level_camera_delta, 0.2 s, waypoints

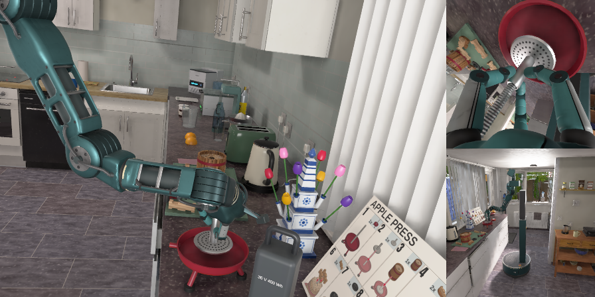R 39 454 793, -10 84 54, -77 28 -57, 19, tips 0 -19 152, 13 8 150, -17 10 152. Base. Camera 1452, 4 30 95, 99 -12 0

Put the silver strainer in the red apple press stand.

R500519499500500500485t499507496i499499500m508490495
